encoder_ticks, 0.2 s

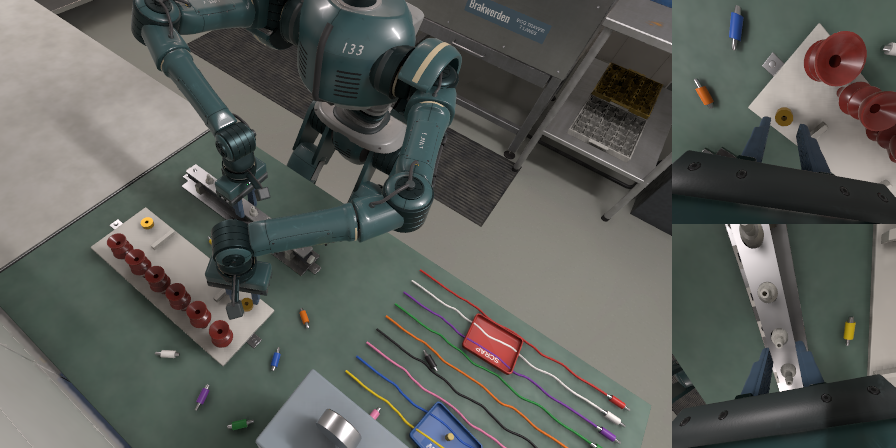R joints 103 10 -112 95 -78 69 -10, 417 11 57, 0 0 -100, 100 1 0, 31. L joints 87 26 -92 65 -91 86 69, 580 172 59, -1 0 -100, 50 -87 0, 36. Torso joints 380. Base. Camera 780 478 834, -49 -29 -82, -61 78 9
3219,2161,771,3133,1158,2837,1933,31,3035,2342,1006,2786,1014,3031,2833,36,380,0,0,2048

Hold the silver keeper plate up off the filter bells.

3234,2165,785,3134,1172,2854,1928,0,3035,2342,1006,2786,1014,3031,2833,36,380,0,0,2048
